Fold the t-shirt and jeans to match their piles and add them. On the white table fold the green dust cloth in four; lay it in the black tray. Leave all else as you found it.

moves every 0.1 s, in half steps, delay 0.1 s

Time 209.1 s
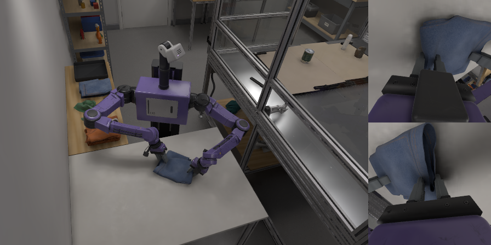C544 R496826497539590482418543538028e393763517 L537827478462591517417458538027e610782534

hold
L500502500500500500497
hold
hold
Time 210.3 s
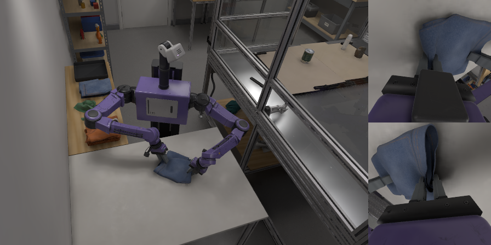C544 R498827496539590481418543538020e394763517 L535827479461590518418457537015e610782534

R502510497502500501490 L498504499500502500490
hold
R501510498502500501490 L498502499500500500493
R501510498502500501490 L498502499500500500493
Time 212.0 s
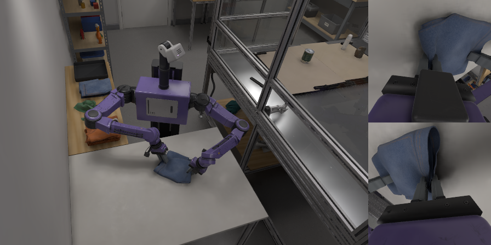C544 R498826496539590481418543537015e394763517 L535827479461591518418458538013e610782533

R500480500 L502472497
R499470502502500501493 L502466497
R499462502500500500494 L504462498e500492497
R498460503500500500494 L503460500e500494497
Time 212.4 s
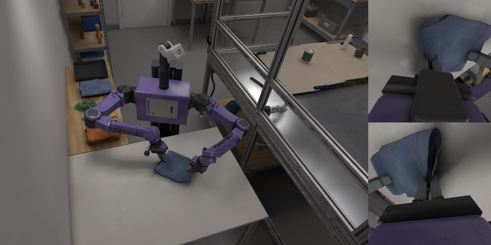C544 R498823496539591482418543538011e394762517 L535823479461590518418457538013e610780533

R497464500500500500494 L503464500
R497470500500500500495 L503470500
R497480500 L501480498
hold
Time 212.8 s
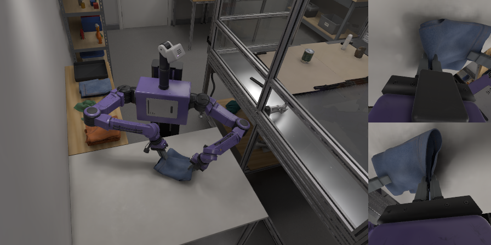C544 R497817496539590482418543538010e394759518 L536817479461590518418457538013e610779533

hold
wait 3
R491482496500496500500 L494482501500496500500
R481464489500492500500 L489464502500490500500
R471446482500488500500 L482446502500486500500
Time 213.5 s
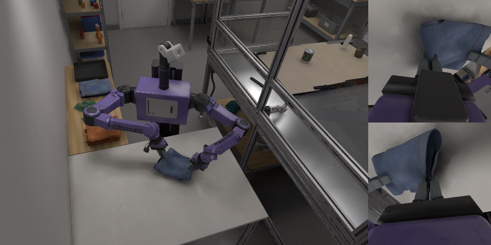C544 R497815496539590482417543537010e392757519 L535815479461590518418457537013e610778532

R465442480500484500500 L476442502498484499500
R459446478500482500500 L472444502500482500500
R454452474500478500500 L466452503500478500500
R448460470502476501500 L459458502500476500500e491496486
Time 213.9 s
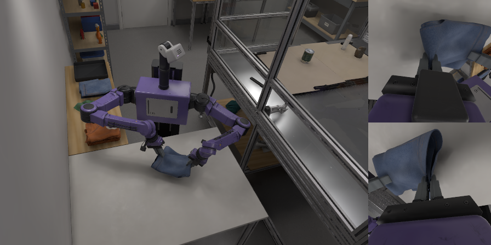C544 R492807493540590485415543530010e388755521 L532807479460591514415458531012e610775531

R443464466502474501500 L453464503500474500495
R437470464499474502500 L446468503500474500495
R433472464499474502500 L442472502500472500495
R427474464499472502500 L435474505500472500500
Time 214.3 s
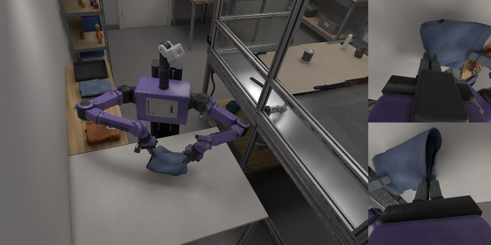C544 R482800487542590492411543516010e382754527 L523800479458590508411457516010e607774527

R423476464500472500500 L430474504500470500500
R423480464500470500500 L426478506500470500500e464490461
R421482463500470500500 L424480506500470500500e464492461
R421484463499470502500 L422484505500470500500e456492458
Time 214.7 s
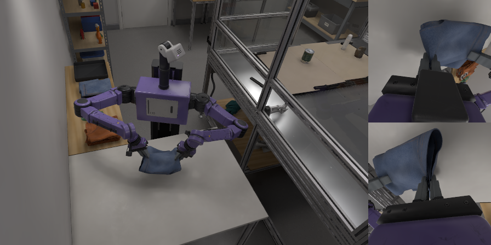C544 R471797481543590498410543503010e378754530 L513796480457590501410457503010e603772523

R423486467499472502500 L422486505500472500500e453488459
R426490469499474502500e491498509 L424488506500472500500e452486460
R428494470499476502500 L425492508500474500500e449486461
R434498472499478502500 L429496506500476500500
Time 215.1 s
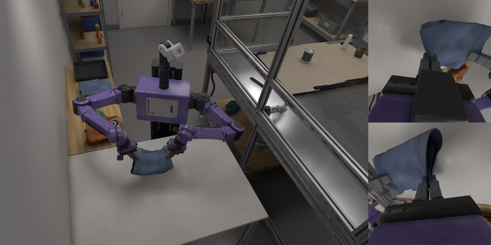C544 R458794475543590505411543488010e376753532 L500794481458591495410458488009e596770516

R443496473499480502500 L438496504500480500500
R461496482500486500500 L458498504500486500500
hold
R494498498
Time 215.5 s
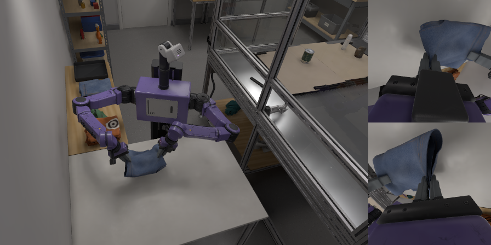C544 R448794471542590510413543477010e376753532 L489794481459591490412458477009e588768510

hold
hold
R499500502499500502500
B500500501
R500498500 B496500506
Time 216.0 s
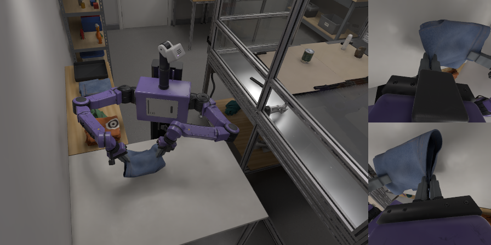C544 R447794470542590511413543476010e376753532 L488794481459590489413457476009e588768510

B489500517
B480499531
R504496505 B472499544
L506496505 B464498554
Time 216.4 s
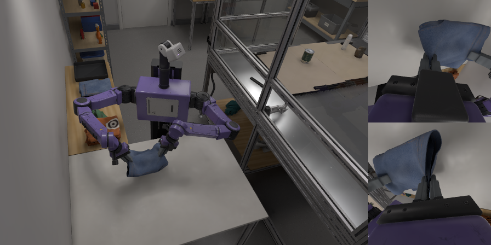C544 R455794473541590514415543471010e381753531 L494794486460591487414458471009e594768525

R503498502 B458498563
B453497572
R503498502 B449496577
L503498502 B447496581
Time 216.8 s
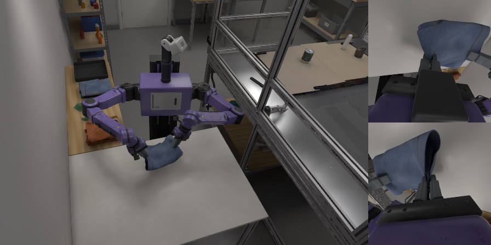C544 R478794486538590521421543456010e395753529 L514794507463590480421457456009e605768565

B446496581
L500498503 B446496580
B448496579
B451496574
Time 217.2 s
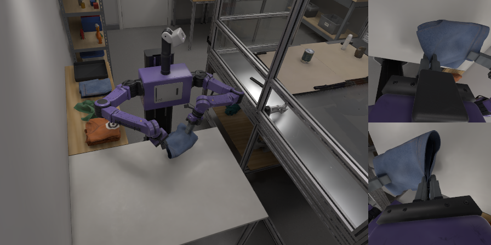C544 R502794508532590529433543439009e412753531 L533794537468590472433457439009e608768614

B455497567
B461498557
R497498498 B468498547
B476499537
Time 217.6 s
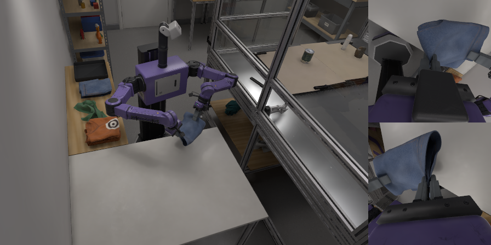C544 R516794528527590533444543429009e422753534 L542793561473590466444457429009e604768643

R498500496 B483499525
L500502497 B492499511
B496499501
B496499490
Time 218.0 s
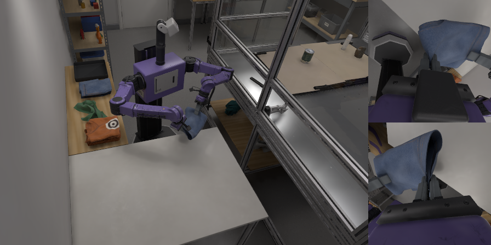C544 R521793538524590535450543425009e427753536 L544793573476590464450457425009e600768660

B490499482
B485500472
R495496504 L496494505 B480500462
L496496502 B475500452
